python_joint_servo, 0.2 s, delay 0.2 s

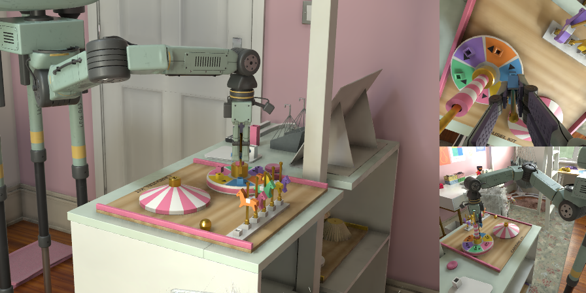R joints 18 109 -93 98 -73 85 37, 667 273 879, 2 -2 -100, 68 -74 2, 13. Torso joints 616. Base. Camera 1714 -915 1364, -66 70 -28, 72 69 1
arm.servo_j([0.308, 1.899, -1.624, 1.713, -1.270, 1.487, 0.640])
arm.gripper.move(0.013)
torso.move(0.616)
base.move(0.000, 0.000, 0.000)

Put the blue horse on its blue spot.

arm.servo_j([0.311, 1.894, -1.626, 1.715, -1.275, 1.483, 0.631])
arm.gripper.move(0.000)
